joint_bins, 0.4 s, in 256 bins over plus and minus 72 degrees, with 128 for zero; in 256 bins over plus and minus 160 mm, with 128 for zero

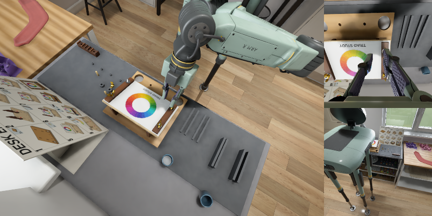R joints -80 95 64 133 81 97 125, 594 80 922, 24 1 -97, -1 100 1, 26. Torso joints 591. Base. Camera 808 169 1375, -34 -18 -92, -57 82 5

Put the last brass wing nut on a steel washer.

148 142 136 123 121 120 35 55 128 128 128 128
